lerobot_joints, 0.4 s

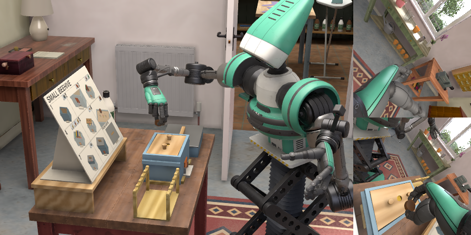R joints 50 73 -27 111 114 -88 -59, 413 -261 206, 5 0 -100, -5 100 0, 24, tips 15 27 124, 24 66 126, 6 67 125, -10 43 56, -22 42 51. L joints 1 24 65 143 36 -88 108, 356 537 334, 98 -5 -17, 2 -92 39, 96, tips 15 12 123, 21 -106 124, 4 -106 125, -13 -107 122, -28 -104 102. Torso joints 223. Base. Camera 1140 1511 952, -39 -85 -36, -91 41 0
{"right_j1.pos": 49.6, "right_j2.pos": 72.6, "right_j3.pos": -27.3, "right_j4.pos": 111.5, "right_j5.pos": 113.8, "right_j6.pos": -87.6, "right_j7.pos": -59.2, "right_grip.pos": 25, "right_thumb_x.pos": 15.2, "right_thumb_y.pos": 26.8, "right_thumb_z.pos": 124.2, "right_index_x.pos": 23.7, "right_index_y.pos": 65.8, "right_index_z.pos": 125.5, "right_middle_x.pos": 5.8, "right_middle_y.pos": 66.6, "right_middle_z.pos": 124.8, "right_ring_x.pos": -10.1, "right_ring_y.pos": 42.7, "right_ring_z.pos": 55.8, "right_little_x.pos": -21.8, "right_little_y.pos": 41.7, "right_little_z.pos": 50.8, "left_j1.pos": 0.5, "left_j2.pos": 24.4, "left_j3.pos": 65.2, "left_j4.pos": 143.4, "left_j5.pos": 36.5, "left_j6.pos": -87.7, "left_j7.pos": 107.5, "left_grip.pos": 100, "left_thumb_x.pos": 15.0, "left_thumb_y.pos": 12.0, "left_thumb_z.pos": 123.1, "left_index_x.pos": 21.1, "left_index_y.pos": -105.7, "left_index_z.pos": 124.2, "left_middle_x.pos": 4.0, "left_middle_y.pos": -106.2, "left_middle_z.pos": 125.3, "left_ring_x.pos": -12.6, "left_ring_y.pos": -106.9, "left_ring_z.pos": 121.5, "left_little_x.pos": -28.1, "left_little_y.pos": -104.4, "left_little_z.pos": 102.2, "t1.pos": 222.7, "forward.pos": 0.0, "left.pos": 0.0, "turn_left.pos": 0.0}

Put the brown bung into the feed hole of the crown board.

{"right_j1.pos": 50.0, "right_j2.pos": 67.4, "right_j3.pos": -32.9, "right_j4.pos": 113.8, "right_j5.pos": 111.1, "right_j6.pos": -88.6, "right_j7.pos": -64.7, "right_grip.pos": 10, "right_thumb_x.pos": 17.2, "right_thumb_y.pos": 43.7, "right_thumb_z.pos": 119.4, "right_index_x.pos": 22.3, "right_index_y.pos": 56.0, "right_index_z.pos": 122.6, "right_middle_x.pos": 5.6, "right_middle_y.pos": 60.1, "right_middle_z.pos": 122.0, "right_ring_x.pos": -10.3, "right_ring_y.pos": 43.0, "right_ring_z.pos": 55.4, "right_little_x.pos": -21.4, "right_little_y.pos": 41.7, "right_little_z.pos": 50.8, "left_j1.pos": 0.6, "left_j2.pos": 24.5, "left_j3.pos": 65.3, "left_j4.pos": 143.5, "left_j5.pos": 36.6, "left_j6.pos": -87.9, "left_j7.pos": 107.6, "left_grip.pos": 100, "left_thumb_x.pos": 15.0, "left_thumb_y.pos": 12.0, "left_thumb_z.pos": 123.1, "left_index_x.pos": 21.1, "left_index_y.pos": -105.6, "left_index_z.pos": 124.2, "left_middle_x.pos": 4.0, "left_middle_y.pos": -106.2, "left_middle_z.pos": 125.3, "left_ring_x.pos": -12.6, "left_ring_y.pos": -106.9, "left_ring_z.pos": 121.5, "left_little_x.pos": -28.1, "left_little_y.pos": -104.4, "left_little_z.pos": 102.2, "t1.pos": 222.1, "forward.pos": -0.1, "left.pos": 0.2, "turn_left.pos": 0.0}
